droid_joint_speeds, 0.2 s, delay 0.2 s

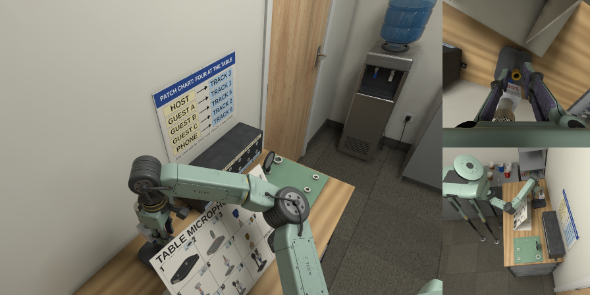R joints 41 109 -66 90 -69 112 -158, 705 67 175, 0 0 -100, -59 81 0, 26. Torso joints 602. Base. Camera 266 166 828, 62 -45 -64, -62 -78 -6

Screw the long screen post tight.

[0.00, 0.00, 0.00, 0.00, 0.00, 0.00, 0.00, 0.93, 0.000, 0.000, 0.000, 0.00]
